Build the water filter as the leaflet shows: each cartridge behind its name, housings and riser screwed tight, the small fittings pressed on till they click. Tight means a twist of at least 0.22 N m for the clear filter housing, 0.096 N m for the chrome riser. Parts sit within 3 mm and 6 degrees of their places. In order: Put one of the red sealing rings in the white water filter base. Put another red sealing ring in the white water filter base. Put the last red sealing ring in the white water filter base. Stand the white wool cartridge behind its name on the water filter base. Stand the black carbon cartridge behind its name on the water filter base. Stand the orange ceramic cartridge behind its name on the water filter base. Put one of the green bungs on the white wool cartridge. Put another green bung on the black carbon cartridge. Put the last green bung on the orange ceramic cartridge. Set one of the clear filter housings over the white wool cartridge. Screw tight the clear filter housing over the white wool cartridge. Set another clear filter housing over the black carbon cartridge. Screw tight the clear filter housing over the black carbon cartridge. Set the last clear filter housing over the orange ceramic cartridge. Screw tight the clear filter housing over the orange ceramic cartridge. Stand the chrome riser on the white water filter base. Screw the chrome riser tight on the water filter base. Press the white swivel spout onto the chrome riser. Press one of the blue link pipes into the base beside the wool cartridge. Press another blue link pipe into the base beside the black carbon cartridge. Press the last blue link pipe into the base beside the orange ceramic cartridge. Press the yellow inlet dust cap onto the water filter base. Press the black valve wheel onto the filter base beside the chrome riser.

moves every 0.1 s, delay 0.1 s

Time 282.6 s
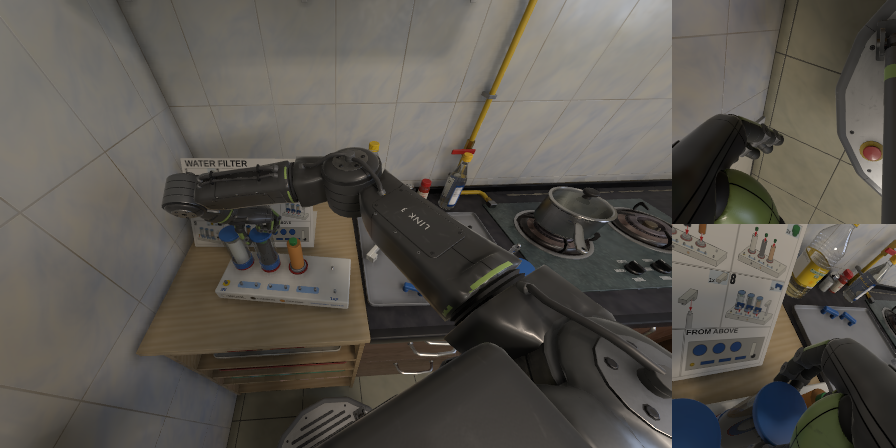C545 R451611350500600500560500580055t517511625i524580625m507581626r490543556l478542551e513551327 L439741204553561441570429489096t515512623i521394624m504394625r487393622l472396602e407622221 E475545

R501500500499449500500t500499500i500503500m500504500r500499501l500500501
R501500500499448500500t499500500m500502500r500498504l500499504e544493515
R501500500499448500500t499501500l501497504
R501500499499448500500m500499500r500499506l500499504e542496509
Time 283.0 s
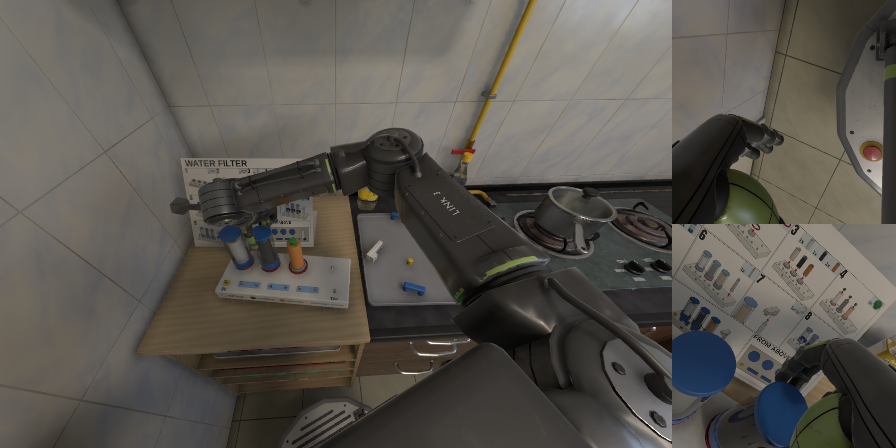C545 R450611351500600500498500600060t516509625i524583625m507585626r490542557l478541552e526548332 L439741204553561441570429489096t515512623i521394624m504394625r487393622l472396602e407622221 E475545

R500499499499449500500l500500503
R500499499500449500500r500500504l500500503
R501499499500455501500e525499502
R501499500499461501500r500500502l501500502
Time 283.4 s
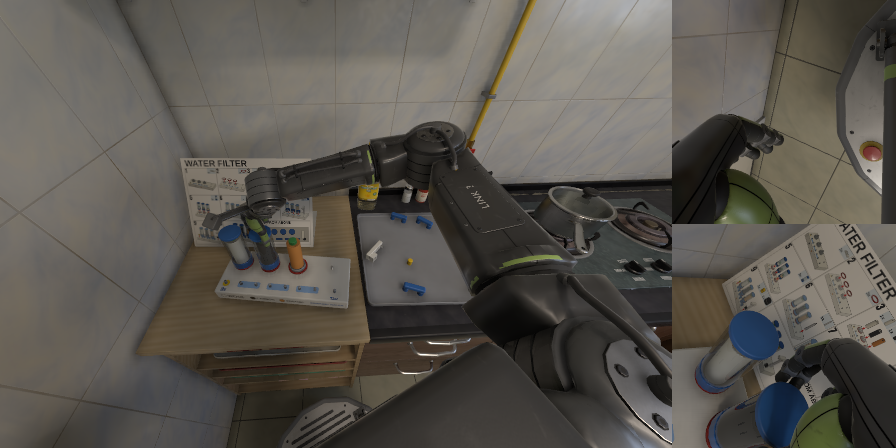C545 R450611350501600501423500564059t516509625i524583625m507584626r490541564l478540557e544547335 L439740204553561441570429489096t515512623i521394624m504394625r487393622l472396602e407622221 E475545

R500498501499464501500i499500500r500500502
R500499500499466501500
R500498499500466501500l500499501
R500499498500465500500e495530500
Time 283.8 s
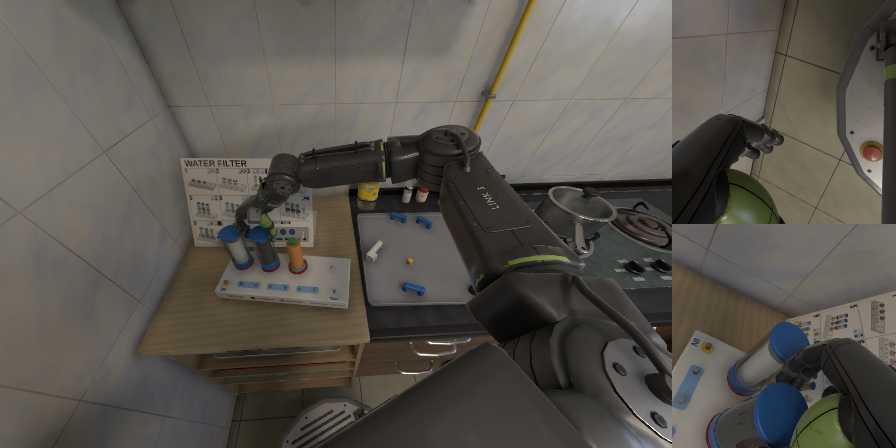C545 R450611350500600500401500517060t516509625i523583625m507584626r490541566l479540559e547551336 L439740204553561441570429489096t515512623i521394624m504394625r487393622l472396602e407622221 E475545

R500499497500460500500m500500499e485542498
R500501497500456499500
R501501498500453499500t499501500m500501500
R500499497500450499500
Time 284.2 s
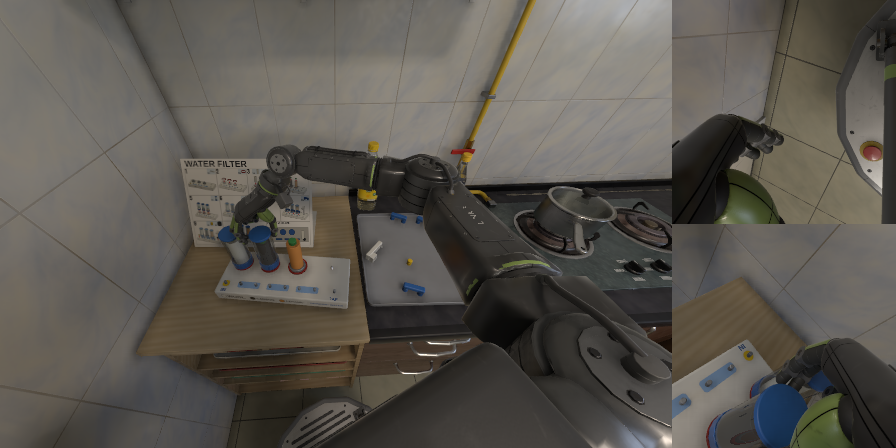C545 R450611350500600500409500458060t516509625i523583625m507583625r490541566l478539560e536564334 L439741204553561441570429489096t515512623i521394624m504394625r487393622l472396602e407622221 E475545

R501498497500456500500
R501497498500466500500
R501497499501480499500
R501498498501492499500
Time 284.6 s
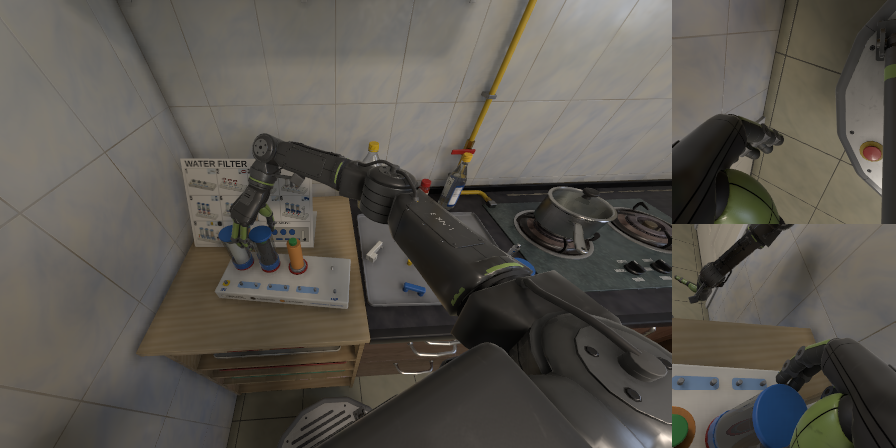C545 R450611350499600499443499418061t516508625i523583625m507584625r490541566l478539560e522564331 L439741204553561441570429489096t515512623i521394624m504394625r487393622l472396602e407622221 E475545

Rt498503500
Rt498504499
Rt499501500i500497500m500496500
R502498500501502500500t500499500i500495500m500495500
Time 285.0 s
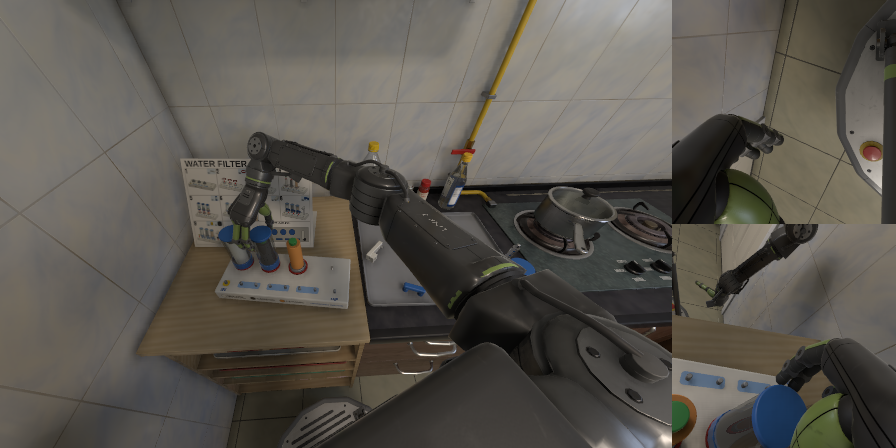C545 R450611349499600500449499414061t515508624i523583625m507584625r490541566l478539560e519563330 L439741204553561441570429489096t515512623i521394624m504394625r487393622l472396602e407622221 E475545

R503498501501505500500m500495500
R504499502500513500500i500495500m500495500
R503500501500521500500i500495500m500495500
R502500501500531501500i500495500m500495500
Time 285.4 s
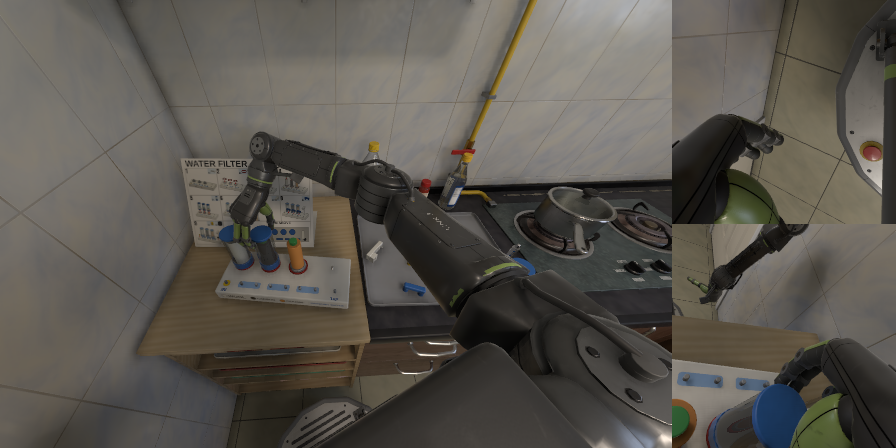C545 R451611350500600500438500422056t515507624i523577625m507578626r490541566l478539560e527565332 L439741204553561441570429489096t515512623i521394624m504394625r487393622l472396602e408622221 E475545

R502500502500541501500t500504500i500499500m500498499e543501510
R502500502500545501500t501508500i500498500m499497499r500500498l501501498
R503500502500545501500t501513499i500495499m499494498r500500497l501500497
R503499502500543501500t501512499r500500497l501500497
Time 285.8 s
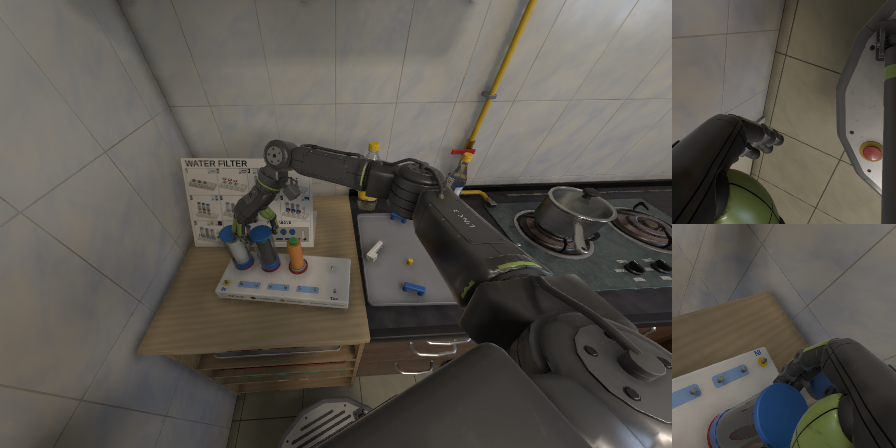C545 R450611350500600500405500469051t515511624i524576626m506577625r490541565l479539559e544564335 L439741204553561441570429489096t515512623i521394624m504394625r487393622l472396602e407622221 E475545

R503499502501541500500t500513499i499491499m500490498r500500497l501500497
R503499501501539500500t500511499m500489498r500500497
R503499501501539500500r500500497l500500498
R503500501500540500500r500500497l500500498
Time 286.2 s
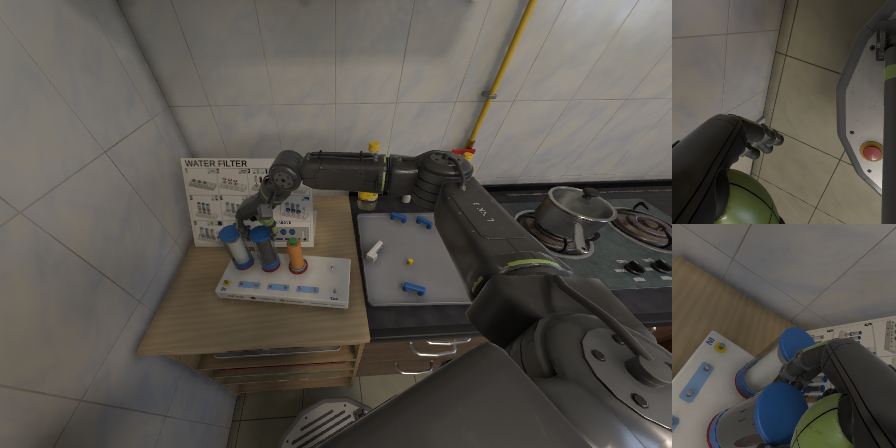C545 R451611351500600500404500528049t515513624i524576626m507577626r490540561l479539555e549558336 L439741204553561441570429489096t515512623i521394624m504394625r487393622l472396602e407622221 E475545

R504500501500541500500
R504499501501546500500r500501497l500501498
R504499501501551499500
R504499500501555499500
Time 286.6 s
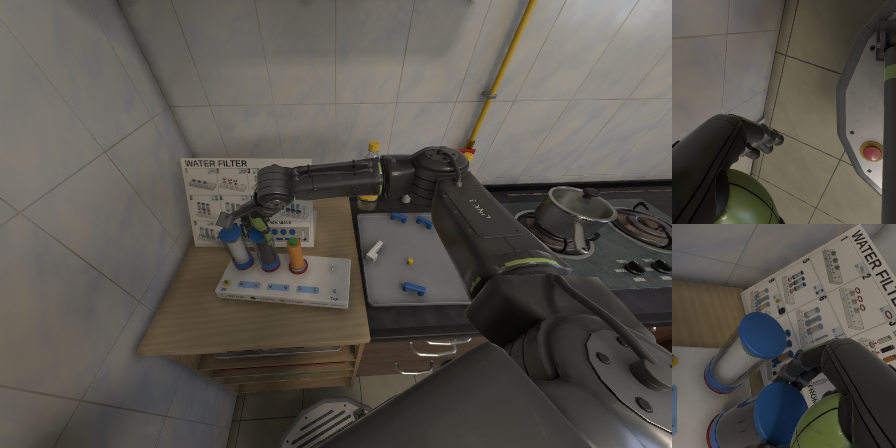C545 R451611351499600500440499580049t516512624i524576626m507577626r490541558l479540553e541558335 L439741204553561441570429489096t515512623i521394624m504394625r487393622l472396602e407622221 E475545

R504499500501556499500t499512499r500501499l500501499
R504498500501556499500e451503488
R504498499501556499500e449500484
R504498498501556499500m500491498r499501499l500501499e452489482
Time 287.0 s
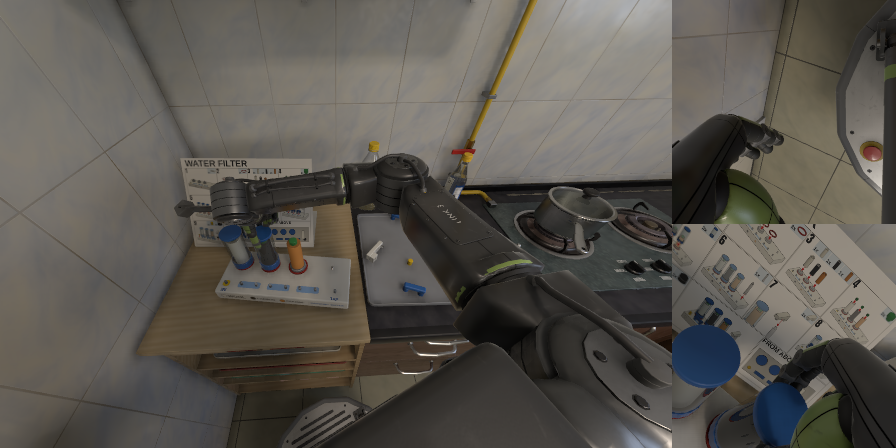C545 R451611351499600500506501600049t516512624i524575626m507576626r490542557l478541551e526559333 L439741204553561441570429489096t515512623i521394624m504394625r487393622l472396602e408622221 E475545

R504497498501555500500e453481480
R504496498501548500500e460488480
R503496499501538500500e469497482
R503496499501523500500e480500488
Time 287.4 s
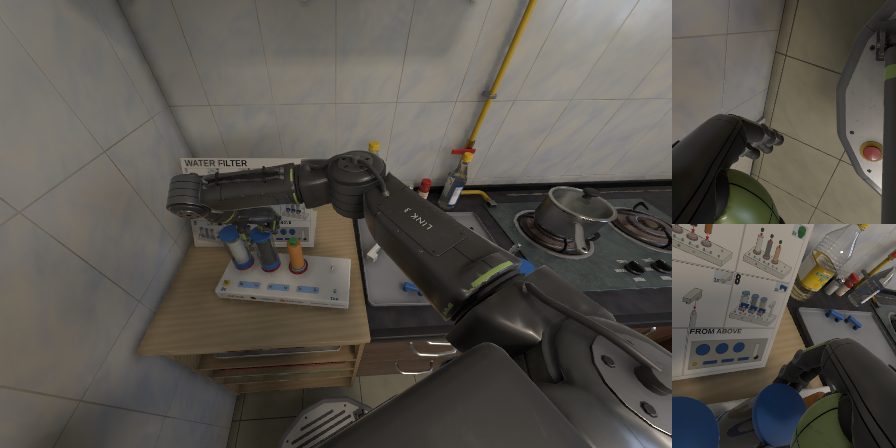C545 R452612351499600500575501566050t516511625i524575626m507576626r490543556l478542551e508555325 L439741204553561441570429489096t515512623i521394624m504394625r487393622l472396602e408622221 E475545

R503496498500510500500
hold
hold
R502498499500500500500
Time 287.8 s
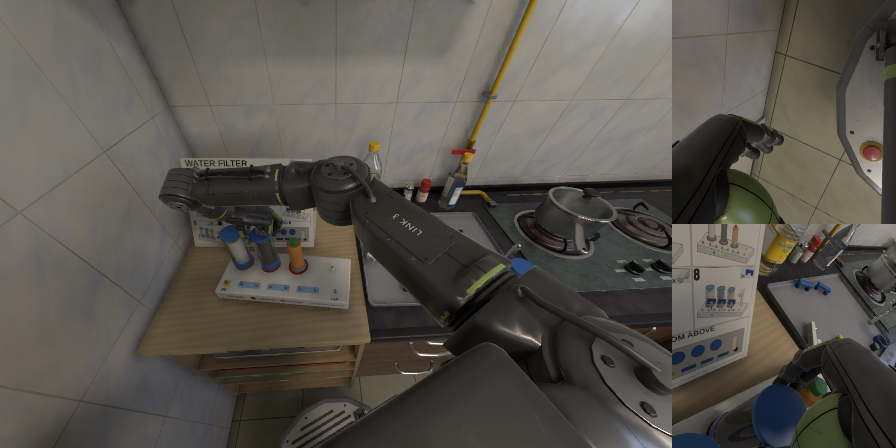C545 R452612351499600500587501549050t515511625i524574626m507575626r490543556l478542551e504555322 L439741204553561441570429489096t515512623i521394624m504394625r487393622l472396602e408622221 E475545

hold
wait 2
R502499499500500500500
hold
hold
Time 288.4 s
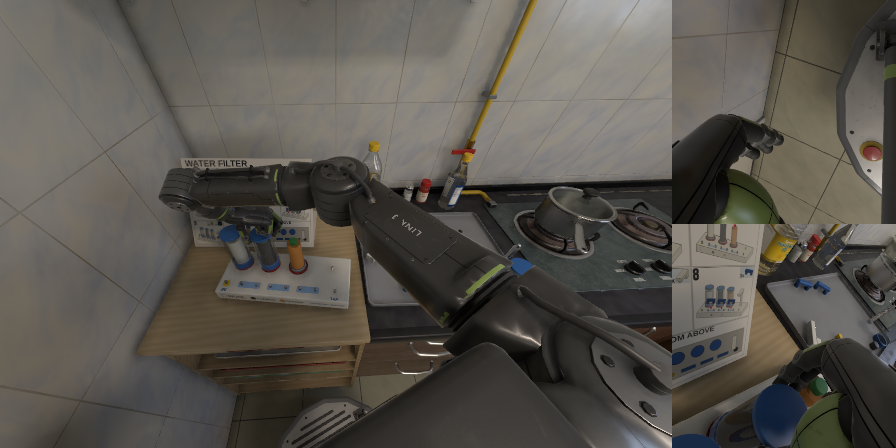C545 R452612351499600500588501548050t515511625i524574626m507575626r490543556l478542551e503555322 L439741204553561441570429489096t515512623i521394624m504394625r487393622l472396602e408622221 E475545

hold
R502497499500494499500t499512499i499495499m499493498
R502496499500486498500t499505500i500498500m500497500
R502497499500475498500t500499500i500501500m500501500
R502497500499465499500t499497500i500503500m500503500
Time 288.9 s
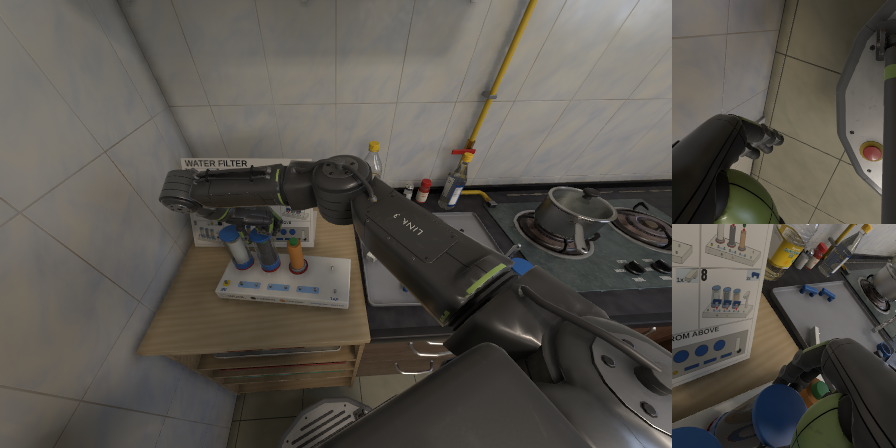C545 R452612351500600500580499559051t516510625i524575626m507576626r490543556l478542551e507554324 L439741204553561441570429489096t515512623i521394624m504394625r487393622l472396602e408622221 E475545

R502498500499457500500t499495500i500504500m500505500e531487517
R501499500499451500500t499496500i500509500m500508500r500500503l500499503
R501500500499449499500t499499499i500507499m500506499r500499504
R501500500499449499500t500504500r500498507l501498506e543492514
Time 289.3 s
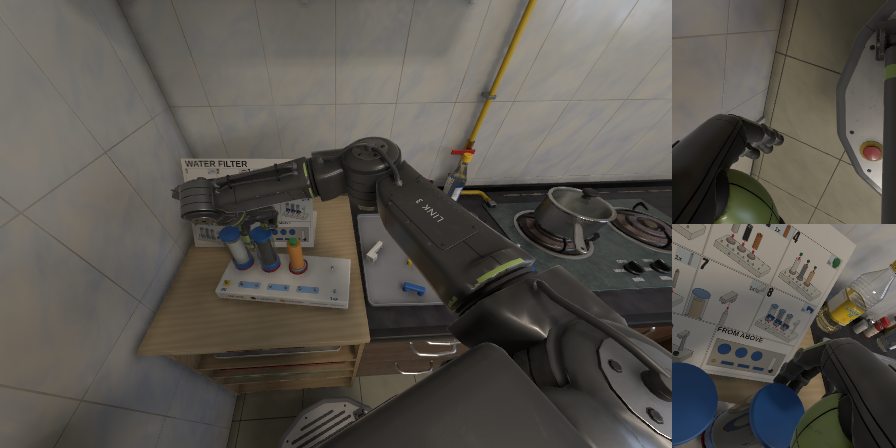C545 R451611351501600500527500596063t515505625i524583626m507583626r490542558l478541552e521549331 L439741205553561441570429489096t515512623i521394624m504394625r487393622l472396602e408622221 E475545

R501500499499449500500i499500500m500500499l501499503
R501500498499449500500i500499500r500500503l500500503e542496509
R501499499499449500500r500500502l500500502
R501499500499450501500r500500502
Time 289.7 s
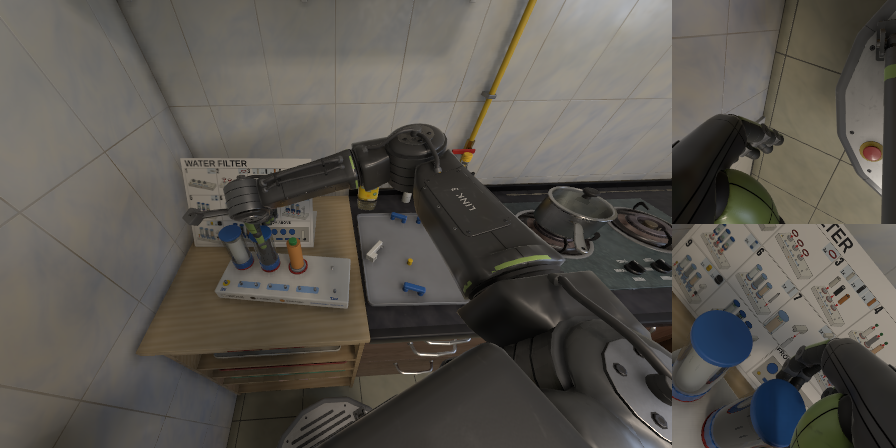C545 R451611351502600500453500588060t515509625i524584625m507584625r490541563l478540557e539547335 L439741204553561441570429489096t515512623i521394624m504394625r487393622l472396602e407622221 E475545

R501499500498456501500e526500502
R500499500499461501500r500500501l501500501
R500498500499464501500
R500499499499465500500
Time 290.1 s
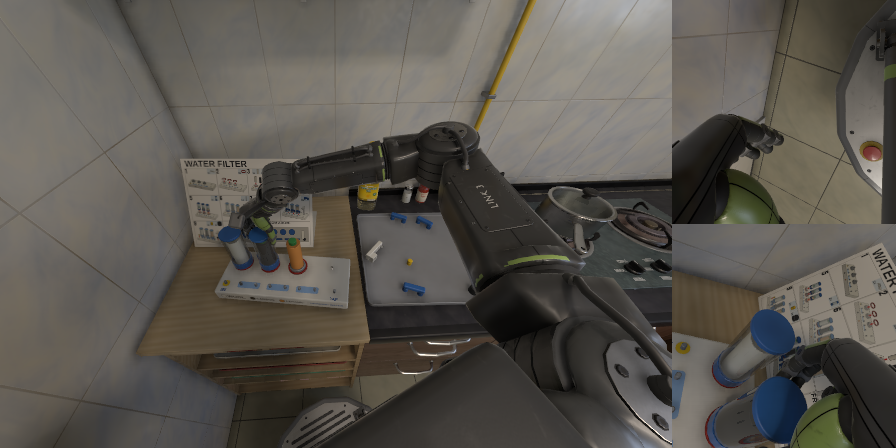C545 R451611351501600501413501548060t515509625i524584625m507584625r490541565l478540558e546547335 L439741204553561441570429489096t515512623i521394624m504394625r487393622l472396602e407622221 E475545

R500499499499465500500l500499501
R500499498500463500500e495527500
R500499498500460500500e487538498
R501500498499459500500
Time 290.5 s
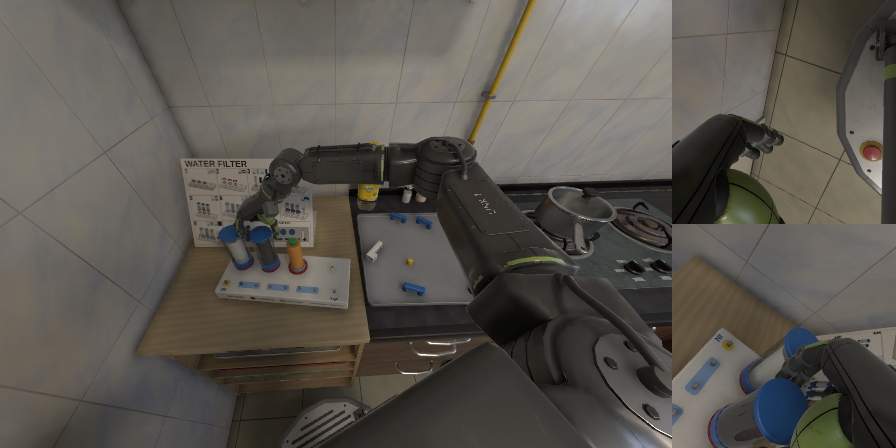C545 R451611351501600501400501490060t515509625i524584625m507584625r490541566l478539560e545559336 L439741204553561441570429489096t515512623i521394624m504394625r487393622l472396602e407622221 E475545

R501500498499463500500
R501499498500469500500
R501499498500481500500
R501498499500493500500
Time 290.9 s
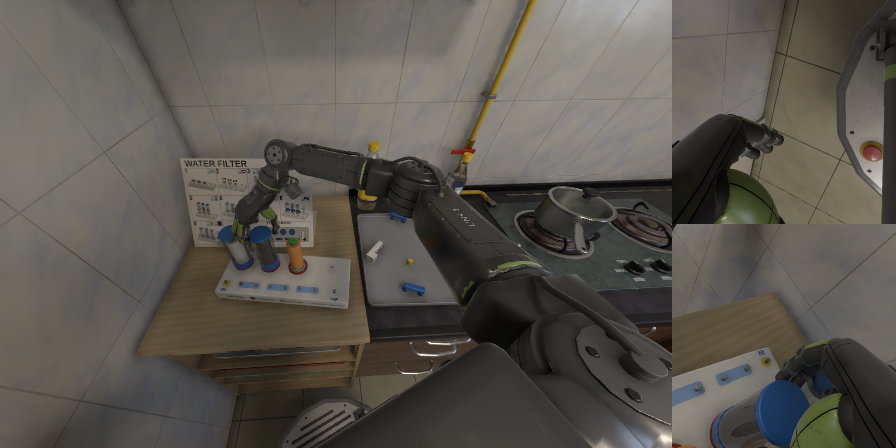C545 R451611350500600500417500444060t515509625i524584625m507584625r490541566l478539560e535564334 L439741204553561441570429489096t515512623i521394624m504394625r487393622l472396602e407622221 E475545

hold
hold
hold
hold
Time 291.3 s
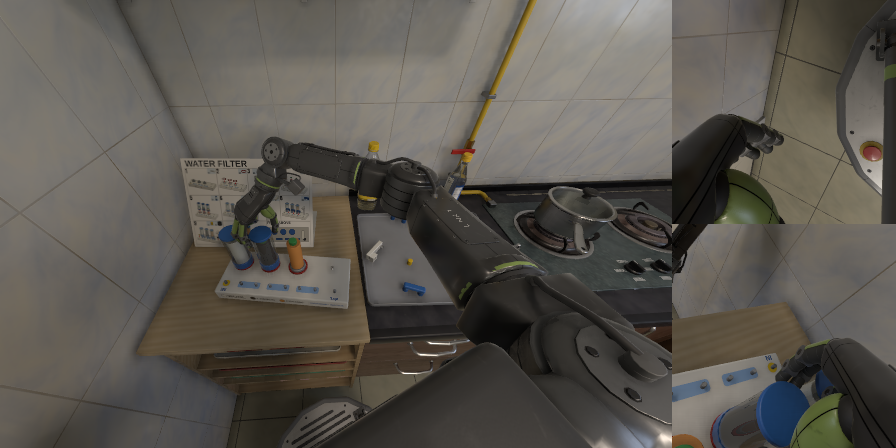C545 R451611350500600500419500441060t515509625i524584625m507584625r490541566l478539560e534564334 L439741204553561441570429489096t515512623i521394624m504394625r487393622l472396602e407622221 E475545

R500499499500503500500t500504500i500495500m499495500
R499499498500507500500
R500500499501514500500t500504500i500495500m500495500
R501500500501522500500t500499500i500495500m500495500
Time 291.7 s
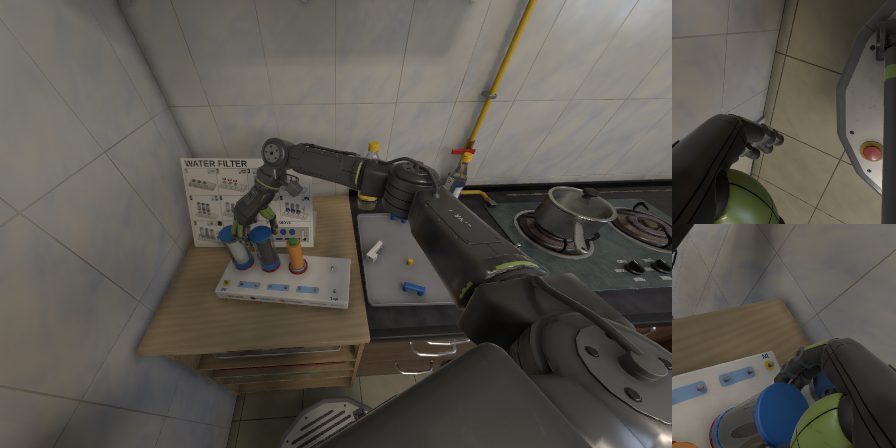C545 R451611350501600500415501448053t515511625i524579625m506580625r490541566l478539560e535564334 L439741204553561441570429489096t515512623i521394624m504394625r487393622l472396602e407622221 E475545

R501499500501532501500i499500500m501500500
R501499500501539501500t501505500i499498500m500499500l501500499
R502499500500540501500t501511499i499496500m500496499r500500497l501501498
R502499500500539501500t501514498i500494499m499494498l501500497
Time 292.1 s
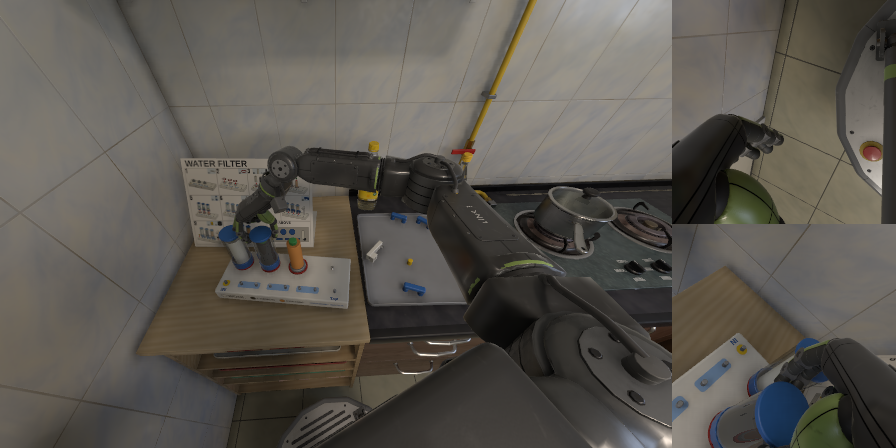C545 R450611350501600500400501501051t515513625i524578625m507579625r490541565l479539559e547560336 L439741204553561441570429489096t515512623i521394624m504394625r487393622l472396602e407622221 E475545

R501499500500539500500t501511498i499493499m499493498r500500497l501500497
R501499500500539500500t500512499i499491499m500491499r500500497
R501498500501540500500m500491499l500500498
R502498500501543500500t500512499r500500497l500500498
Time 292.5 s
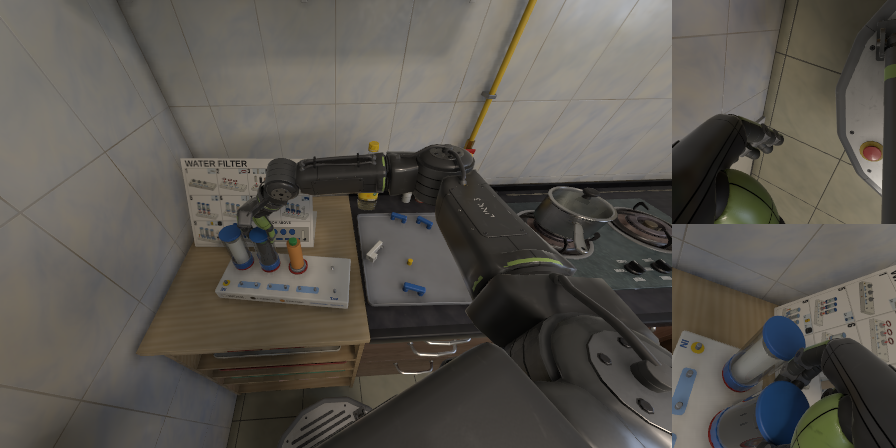C545 R451611350501600500417501555050t515514624i524578625m507579626r490540561l479539555e547556336 L439741204553561441570429489096t515512623i521394624m504394625r487393622l472396602e407622221 E475545

R502499500501548500500l500501498
R502499500501553500500r500501497l500501498
R502498500501555500500e456501493
R503498500501556500500r500501498l500501498
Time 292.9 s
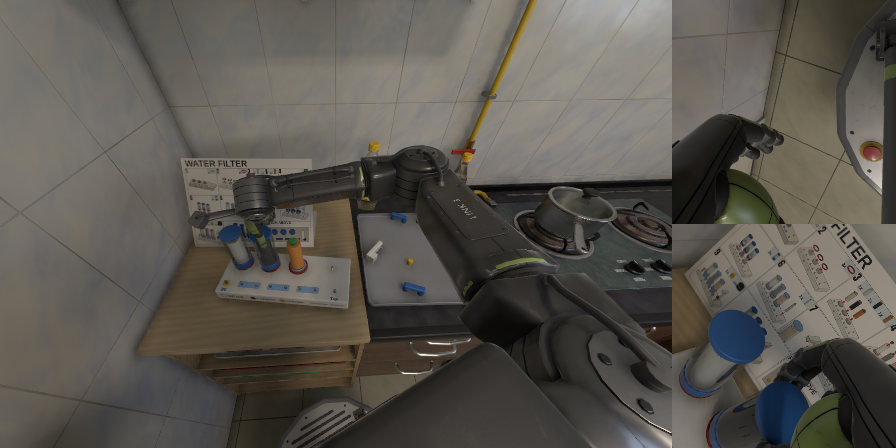C545 R451611351500600499477501597049t515514624i524577625m507578626r490541558l479540553e532557334 L439741204553561441570429489096t515512623i521394624m504394625r487393622l472396602e407622221 E475545

R503497500502555500500
R503497499502555500500e451502482
R504497499502555500500i499493499r500501499l500501499e453488480
R504496499502552500500e457488478
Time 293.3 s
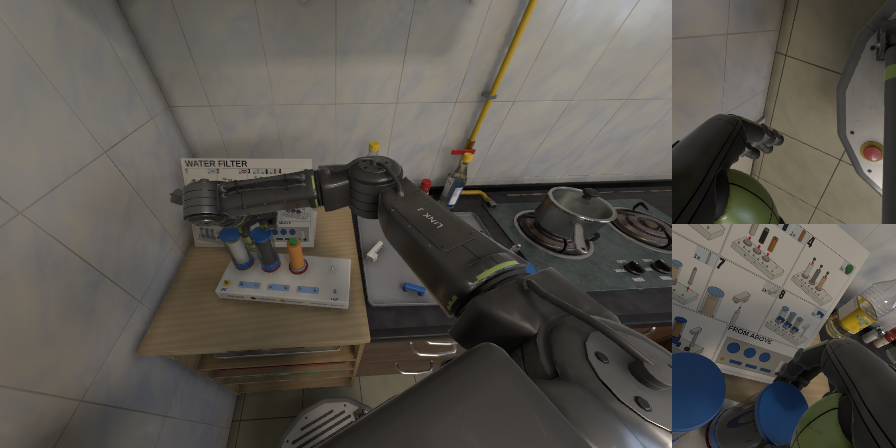C545 R451612351500600500556500583050t516513625i524577625m507578626r490542557l478541551e513557327 L439741204553561441570429489096t515512623i521394624m504394625r487393622l472396602e408622221 E475545

R503496499502543500500e464496479
R503496499501530500500
R503496499501516501500
hold
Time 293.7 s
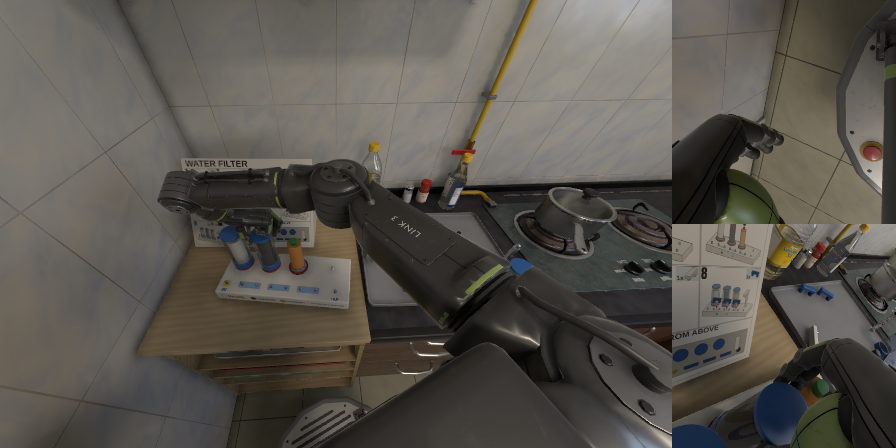C545 R452612351501600500587499550050t515513625i524577625m507577626r490542556l478542551e503556321 L439741204553561441570429489096t515512623i521394624m504394625r487393622l472396602e408622221 E475545

R503496499500500500500
hold
Rt499515498m500494498r499501500
R502499499500500500500
hold
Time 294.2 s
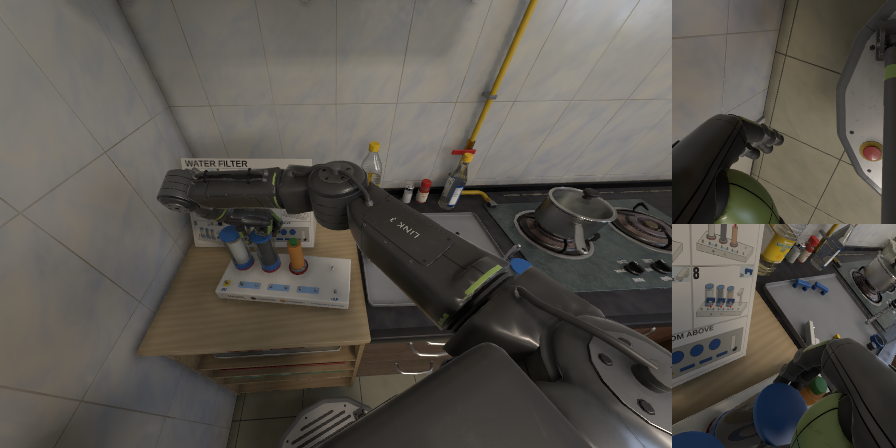C545 R452612351501600500588500547050t515512625i524576625m507577626r490543556l478542551e502557321 L439741204553561441570429489096t515512623i521394624m504394625r487393622l472396602e408622221 E475545

hold
R502498499
R502499499500500500500
hold
hold
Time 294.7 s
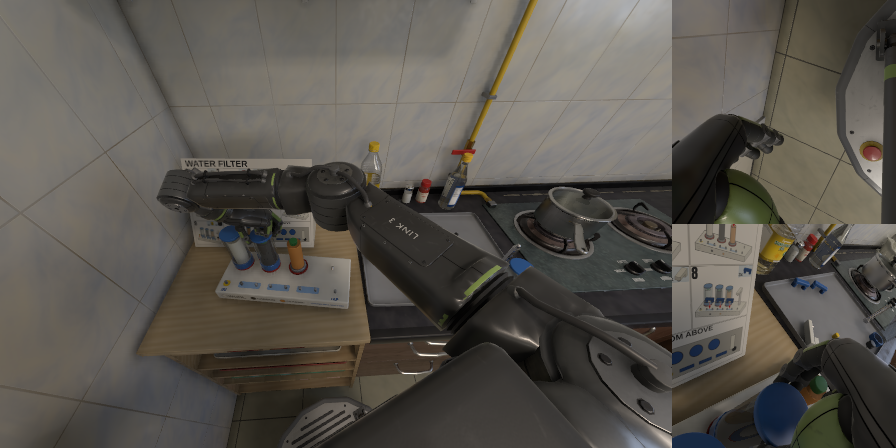C545 R451612351501600500589499546050t515512624i524576625m507577625r489543556l478542551e502557321 L439741204553561441570429489096t515512623i521394624m504394625r487393622l472396602e408622221 E475545

hold
R502497499500493500500t499512499i499495500m500495499
R502496499500485500500t500505500i500498500m500498500
R502497499499475500500t500499500i500501500m500501500
R502497500499465500500t499497500i500502500m500503500
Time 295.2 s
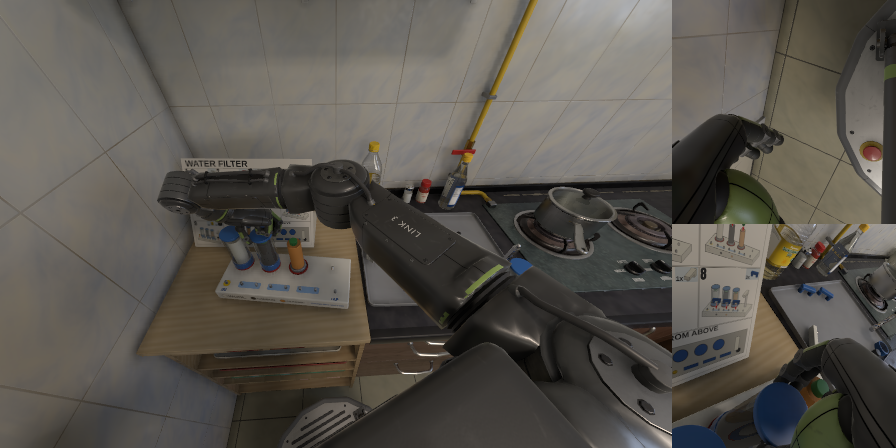C545 R452612351501600500581499558051t516512625i524577626m507578626r489543556l478542551e506556323 L439741204553561441570429489096t515512623i521394624m504394625r487393622l472396602e408622221 E475545

R501498500500457500500t499496500i500504500m500505500e533489518
R501500499499451500500t499497500i500504500
R501500499499449499500t500499500i500505500m500504500r500499501l500499501e539487516
R501501499499450499500t500501500r500500503
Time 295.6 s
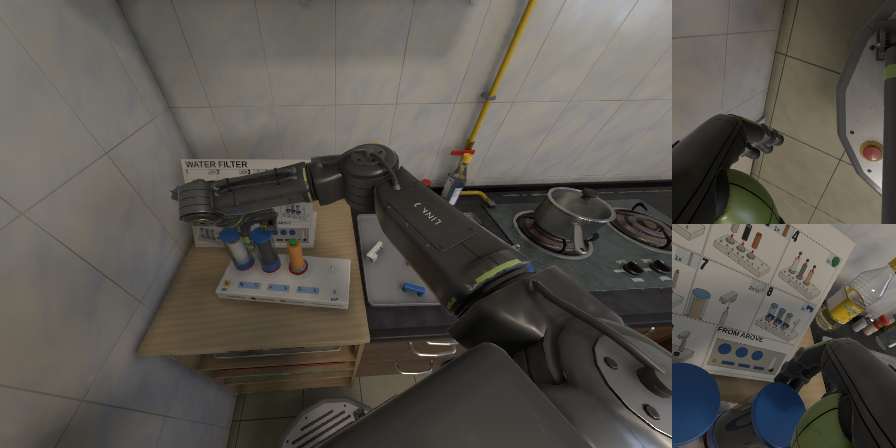C545 R451612351500600500529500596060t515508625i524581626m507583626r489543556l478542551e521551331 L439741205553561441570429489096t515512623i521394624m504394625r487393622l472396602e408623221 E475545

R501500499499450500500t500502500r500498506l501498505
R501499499499449501500r500499503l501499503e544498510
R501499499499449500500m499500500r501497504l501499506
R502499498499450500500r501498503
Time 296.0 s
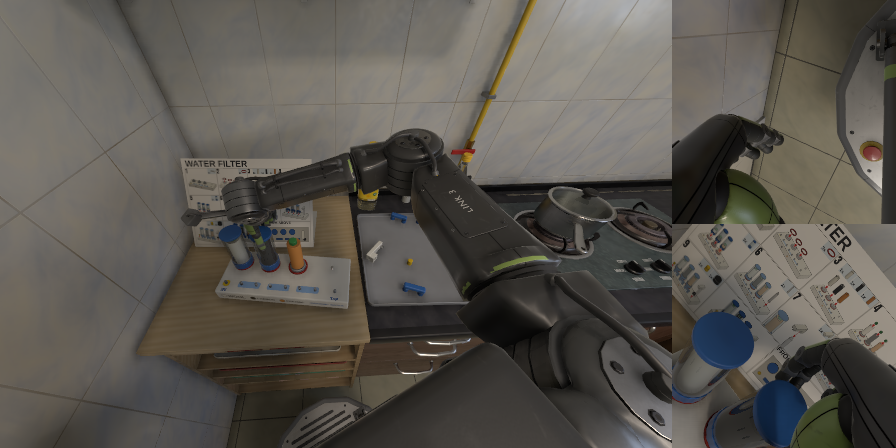C545 R451611351501600501455500590060t515509625i524584626m507584626r490541561l478540555e539549335 L439741204553561441570429489096t515512623i521394624m504394625r487393622l472396602e407622221 E475545

R501500499499455501500r500499503e528498502
R501499500499460501500l500500502
R500498500499463501500r500501501
R501499500499465501500r500501501
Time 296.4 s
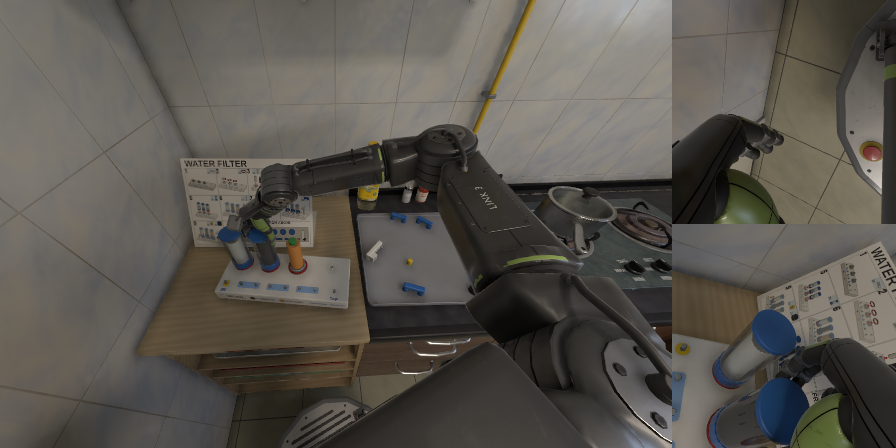C545 R451611350501600501410500544060t515509625i524584626m506584626r490539565l478539559e547549336 L439741204553561441570429489096t515512623i521394624m504394625r487393622l472396602e407622221 E475545

R501499500499465500500r500501501
R501499499499464500500r500500501
R500499498499461500500e485534499
R500499498500459500500e478538496
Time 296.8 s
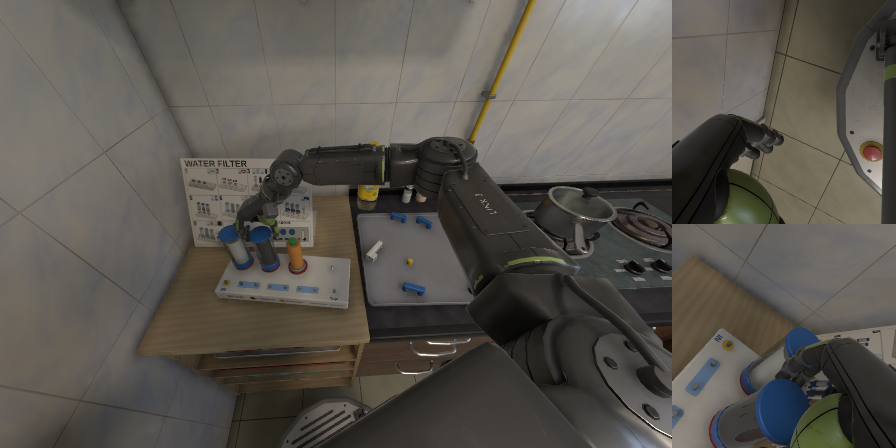C545 R451611350500600500400500492060t515509625i524584626m506584626r490540566l478539560e545559336 L439741204553561441570429489096t515512623i521394624m504394625r487393622l472396602e407622221 E475545

R501500497500463500500
R501499498500470500500
R501499499500483500500
R501499499500494500500
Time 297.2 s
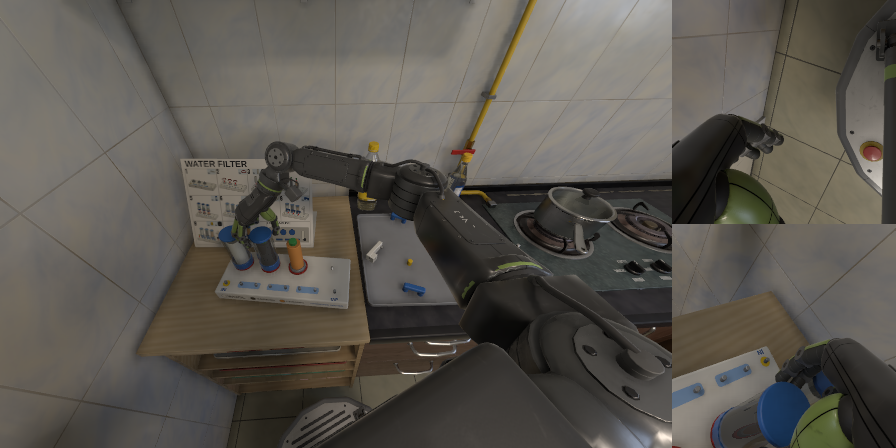C545 R451612350500600500416500446060t515509625i524584626m506584626r490540566l478539560e536565334 L439741204553561441570429489096t515512623i521394624m504394625r487393622l472396602e408622221 E475545

hold
hold
hold
hold
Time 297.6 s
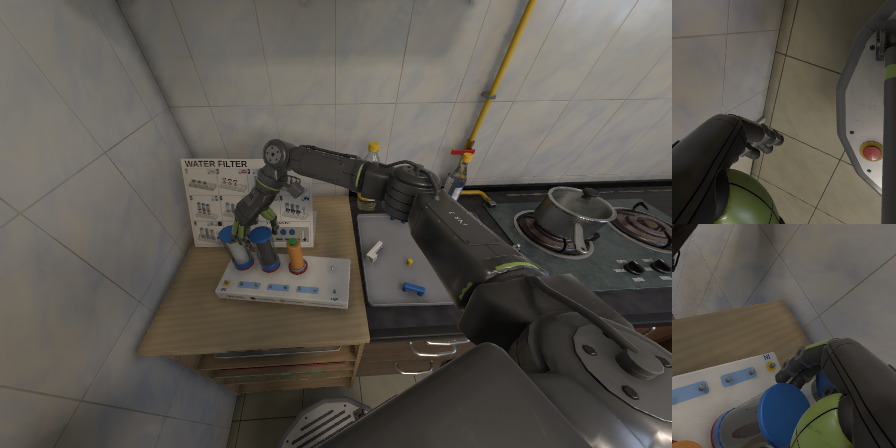C545 R451612350500600500417500444060t515509625i524584626m506584626r490540566l478539560e536565334 L439741204553561441570429489096t515512623i521394624m504394625r487393622l472396602e407622221 E475545

R500499500500503500500t500504500i500496500m500495500
R500499500500507500500
R500499500500515500500t500504500i500496500m500494500
R500499499501523500500t500499500i500495500m500494500
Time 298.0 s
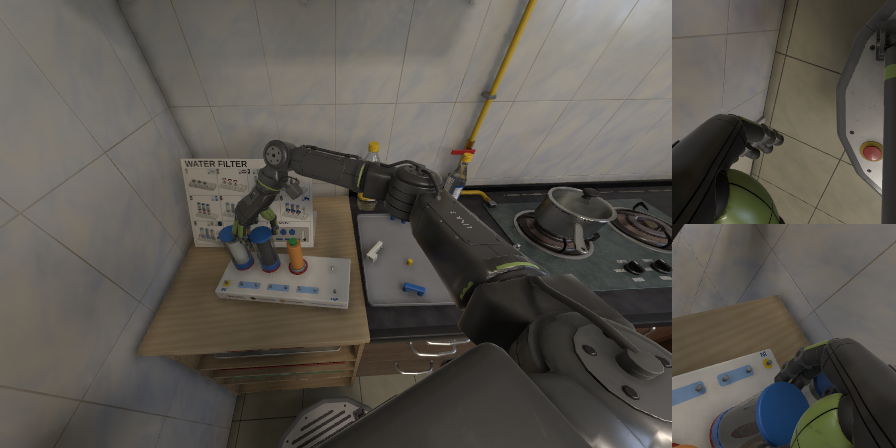C545 R451612350500600500413500451054t515512625i524581626m506580626r490540566l478539560e537565334 L439741204553561441570429489096t515512623i521394624m504394625r487393622l472396602e408622221 E475545

R501499500501531501500i500494500m500494500e525492503
R502499500501538501500i500494499m500500499
R502499500500540500500t501504500i500499500m500498499
R502499500500540500500t501509499i499496499m500494498r500500498l501500498
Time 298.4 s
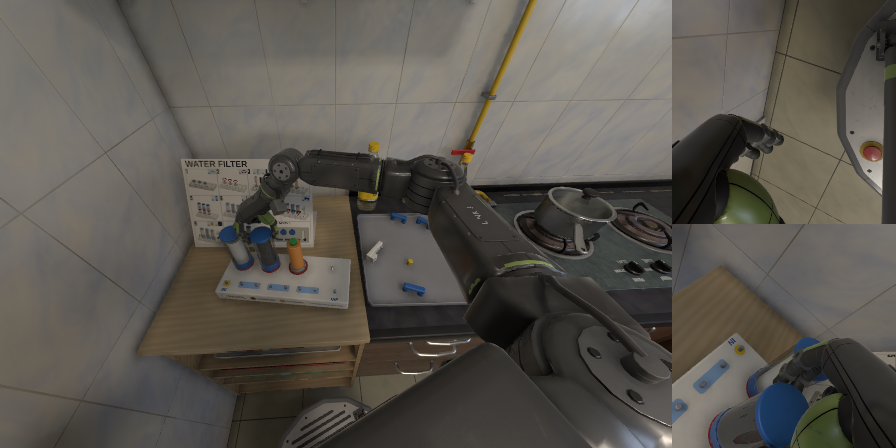C545 R450612350501600500400501504052t515511625i525577626m506579626r490540566l478539560e547561336 L439741204553561441570429489096t515512623i521394624m504394625r487393622l472396602e408622221 E475545

R502499501501539501500t501513499i499494499m500491498r500500497e502491501
R502499501501540501500i499493499r500500497l501500497
R502498501501542500500t500511499r500500497
R502498501500545500500r500500497l501500497
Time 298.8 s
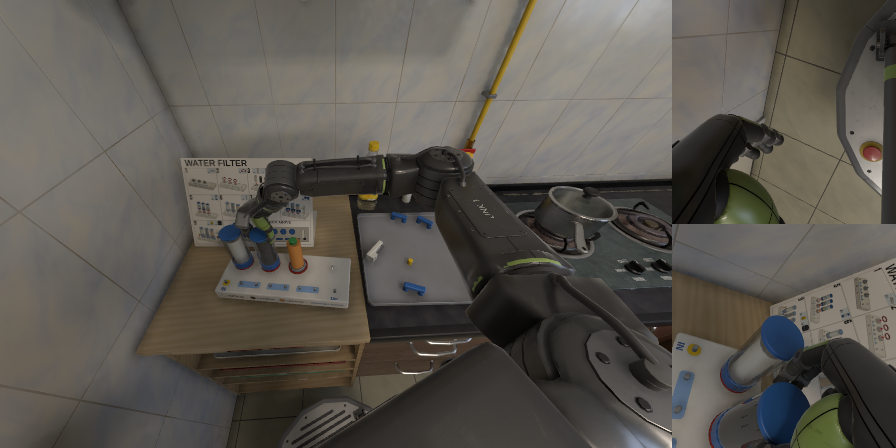C545 R450611350500600500419500559049t516514625i524577625m506578626r490540562l479539557e546557336 L439740204553561441570429489096t515512623i521394624m504394625r487393622l472396602e407622221 E475545

R502499501501550500500r500500497
R502498501501554500500r500500497l500500498
R502498501501555500500r500501497l500500498e455500492
R503497500501555500500
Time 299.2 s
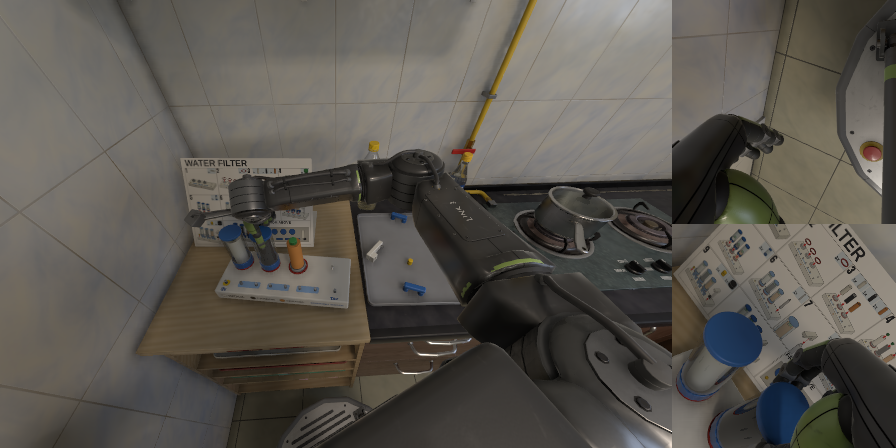C545 R450611351500600499474500596049t516513625i524577625m506578626r491540559l479539554e536558335 L439740204553561441570429489096t515512623i521394624m504394625r487393622l472396602e407622221 E475545

R503497500502555500500t499511499l500501498
R503497499501555500500r499501499e453494482
R504497499501555500500e454482479
R504496499502550500500e458490478
